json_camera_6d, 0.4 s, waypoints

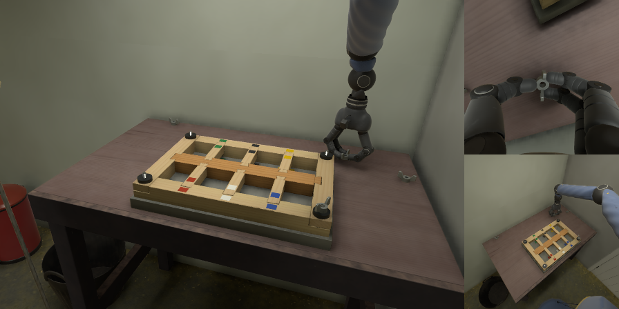R 376 12 1061, -3 90 44, -72 -33 61, 11, tips 0 -19 158, 15 16 161, -15 13 160. Base. Camera 499, 3 -89 -45
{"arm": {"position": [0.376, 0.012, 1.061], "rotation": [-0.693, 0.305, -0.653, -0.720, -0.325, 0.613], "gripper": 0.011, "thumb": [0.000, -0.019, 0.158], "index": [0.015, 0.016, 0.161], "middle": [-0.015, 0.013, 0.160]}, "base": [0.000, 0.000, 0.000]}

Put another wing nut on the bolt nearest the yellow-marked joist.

{"arm": {"position": [0.357, -0.052, 1.011], "rotation": [-0.574, 0.355, -0.738, -0.819, -0.275, 0.504], "gripper": 0.000, "thumb": [0.000, -0.012, 0.154], "index": [0.015, 0.008, 0.157], "middle": [-0.015, 0.007, 0.157]}, "base": [0.000, 0.000, 0.000]}
